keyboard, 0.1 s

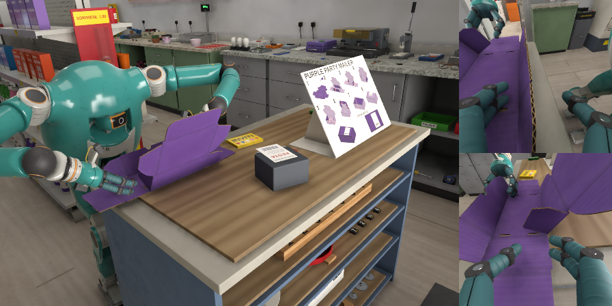R -314 458 858, 59 57 56, 68 1 -73, 43, tips 0 -31 146, 12 29 147, -12 29 147. L -225 481 1126, -69 50 -52, -55 10 83, 85, tips 0 52 145, 12 -51 147, -12 -51 147. Base. Camera 513, -2 41 91, 100 5 0

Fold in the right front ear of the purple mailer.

R> a3 w1 k1 j1 L> z3
